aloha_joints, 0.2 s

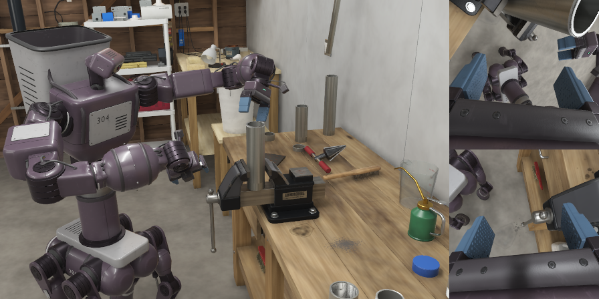R joints 78 53 -59 99 -57 65 -87, 585 -33 1036, -32 70 -64, 71 62 33, 94. L joints 84 72 -48 95 114 -80 37, 663 227 1178, 9 -53 -84, -15 -84 51, 94. Torso joints 202. Camera 1455 -1027 1613, -55 75 -36, 81 58 -3
[1.464, 1.257, -0.835, 1.655, 1.984, -1.395, 0.640, 1.00, 1.357, 0.916, -1.030, 1.730, -0.993, 1.142, -1.521, 1.00, 0.202]

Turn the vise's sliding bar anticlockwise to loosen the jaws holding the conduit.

[1.670, 1.067, -0.974, 1.472, 1.854, -1.570, 0.756, 1.00, 1.236, 0.913, -0.991, 1.662, -0.927, 1.071, -1.579, 1.00, 0.201]
